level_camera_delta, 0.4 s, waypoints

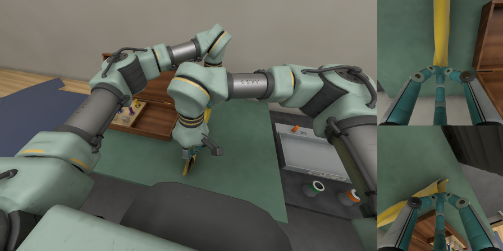R 4 397 239, -1 100 0, -98 -1 -20, 0, tips 0 -6 146, 5 2 147, -10 5 146. L 82 398 479, 0 100 0, -98 0 -21, 1, tips 0 10 147, 8 -3 149, -7 -3 149. Base. Head 15 48. Camera 1386, 0 75 66, 100 0 0

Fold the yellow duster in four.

R560530480500499499504t500513493i481489486m517491489 L560530480500500500512t500484491i477511484m524513483 B500500500 E499500
